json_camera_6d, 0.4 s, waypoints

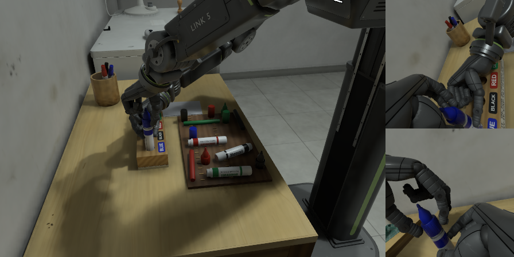R -104 13 666, 31 76 -57, -94 18 -28, 7, tips 12 26 104, 13 53 105, 6 38 53, -9 36 47, -18 35 43. L -103 -20 639, 2 84 54, 80 30 -51, 25, tips 12 -21 104, 20 -58 105, 5 -59 105, -9 -34 52, -18 -33 46. Base. Camera 1195, -1 -84 -54
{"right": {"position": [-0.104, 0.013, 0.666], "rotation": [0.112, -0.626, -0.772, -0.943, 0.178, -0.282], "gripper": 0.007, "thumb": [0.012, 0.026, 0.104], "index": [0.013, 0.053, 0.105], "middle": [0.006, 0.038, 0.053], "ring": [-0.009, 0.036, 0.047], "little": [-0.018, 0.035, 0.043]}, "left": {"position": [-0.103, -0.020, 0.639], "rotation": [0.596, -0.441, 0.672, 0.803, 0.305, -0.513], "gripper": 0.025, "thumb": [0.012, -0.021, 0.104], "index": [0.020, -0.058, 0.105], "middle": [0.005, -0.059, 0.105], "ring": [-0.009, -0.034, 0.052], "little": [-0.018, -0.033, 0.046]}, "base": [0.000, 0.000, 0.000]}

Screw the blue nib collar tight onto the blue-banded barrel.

{"right": {"position": [-0.104, 0.013, 0.666], "rotation": [0.113, -0.625, -0.773, -0.943, 0.178, -0.281], "gripper": 0.000, "thumb": [0.014, 0.046, 0.097], "index": [0.016, 0.034, 0.098], "middle": [0.006, 0.038, 0.053], "ring": [-0.009, 0.036, 0.046], "little": [-0.018, 0.035, 0.043]}, "left": {"position": [-0.103, -0.021, 0.638], "rotation": [-0.181, -0.636, 0.750, 0.983, -0.108, 0.146], "gripper": 0.025, "thumb": [0.012, -0.020, 0.104], "index": [0.020, -0.058, 0.105], "middle": [0.005, -0.059, 0.105], "ring": [-0.009, -0.034, 0.055], "little": [-0.017, -0.033, 0.050]}, "base": [0.000, 0.000, 0.000]}
